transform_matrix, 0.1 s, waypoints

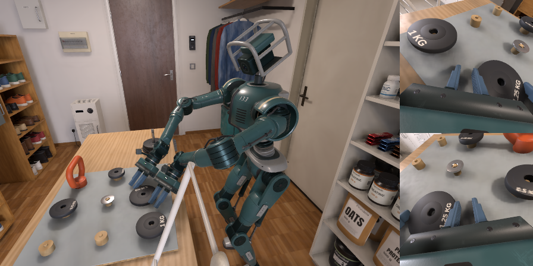R 645 106 27, 66 46 -59, 57 -82 0, 27. L 554 243 30, 64 48 -60, 59 -80 -2, 26. Base. Camera 500 898 632, -19 -89 -42, -98 21 -1
right matrix: 0.489 0.569 0.661 0.645 0.338 -0.822 0.458 0.106 0.804 -0.001 -0.595 0.027; gripper: 0.027
left matrix: 0.488 0.594 0.639 0.554 0.345 -0.804 0.484 0.243 0.801 -0.016 -0.598 0.030; gripper: 0.026
base: 0.000 0.000 0.000

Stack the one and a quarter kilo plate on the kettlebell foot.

right matrix: 0.497 0.589 0.637 0.637 0.333 -0.808 0.487 0.117 0.801 -0.030 -0.598 0.057; gripper: 0.030
left matrix: 0.495 0.560 0.664 0.562 0.350 -0.828 0.438 0.232 0.795 0.016 -0.606 0.060; gripper: 0.030
